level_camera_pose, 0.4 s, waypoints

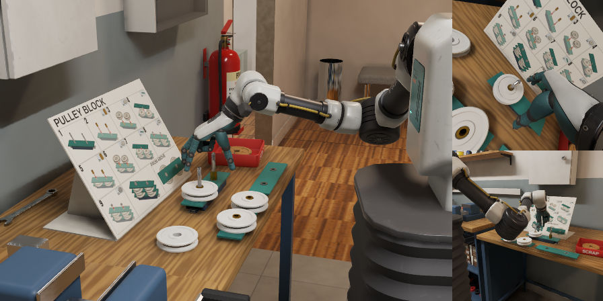R -42 545 1465, 0 100 0, -100 0 1, 96, tips 15 -10 124, 24 103 125, 6 104 125, -10 40 66, -22 39 60. Base. Camera 1485, 0 33 95, 100 0 0
R490636616500600500400500501096t500500500i500500500m500500500r500500500l500500500 B500500500

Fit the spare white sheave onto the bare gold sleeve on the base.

R479636575500600501409500458096
